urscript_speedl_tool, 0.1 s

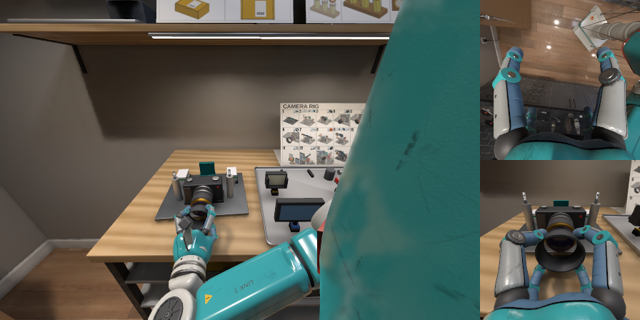R -107 329 301, -10 6 99, 71 71 3, 54, tips 0 -33 122, 34 0 122, 0 34 122, -34 0 122. L -447 -241 -297, 0 100 0, 57 0 82, 126, tips 0 73 123, 73 0 123, 0 -73 123, -73 0 123. Base. Head -55 28. Camera 386, 0 47 88, 100 0 0

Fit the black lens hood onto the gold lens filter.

speedl(in_tool([-0.005, 0.001, 0.019, 0.13, 0.14, -0.02]), a=5) # right
rq_move(177) # right
set_thumb([0.000, 0.000, 0.000]) # right
set_index([0.008, -0.010, 0.011]) # right
set_middle([0.000, 0.009, 0.018]) # right
set_ring([-0.006, -0.010, 0.009]) # right
speedl(in_tool([0.000, 0.000, 0.000, 0.00, 0.00, 0.00]), a=5) # left
rq_move(0) # left
set_thumb([0.000, 0.000, 0.000]) # left
set_index([0.000, 0.000, 0.000]) # left
set_middle([0.000, 0.000, 0.000]) # left
set_ring([0.000, 0.000, 0.000]) # left
set_base([0.000, 0.000, 0.00])
set_head([0.00, 0.00])
